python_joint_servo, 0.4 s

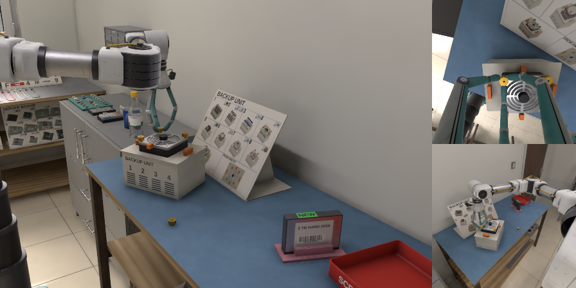R joints 86 32 -86 107 86 -93 167, 561 -69 1000, 0 0 -100, -5 -100 0, 20, tips 0 -17 199, 14 8 200, -15 9 199. Torso joints 416. Base. Camera -35 -1371 1463, 50 79 -35, 85 -53 1
arm.servo_j([1.497, 0.561, -1.499, 1.859, 1.507, -1.619, 2.914])
arm.gripper.move(0.020)
arm.move_thumb(0.000, -0.017, 0.199)
arm.move_index(0.014, 0.008, 0.200)
arm.move_middle(-0.015, 0.009, 0.199)
torso.move(0.416)
base.move(0.000, 0.000, 0.000)

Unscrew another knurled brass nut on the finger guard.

arm.servo_j([1.515, 0.561, -1.516, 1.860, 1.519, -1.608, 2.371])
arm.gripper.move(0.002)
arm.move_thumb(0.000, -0.008, 0.196)
arm.move_index(0.001, 0.001, 0.195)
arm.move_middle(-0.002, 0.001, 0.194)
torso.move(0.415)
